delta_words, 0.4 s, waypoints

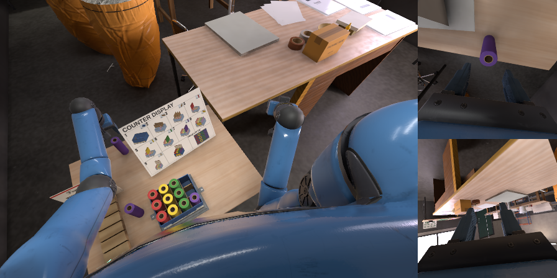R 281 566 504, 16 60 78, -98 0 20, 47. L -469 713 451, -8 99 14, -87 0 -50, 63. Base. Camera 1754, 0 86 51, 100 0 0

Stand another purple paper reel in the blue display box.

R up 1 near 2 tipaway 0 L left 1 down 62 tipaway 0 B500500500
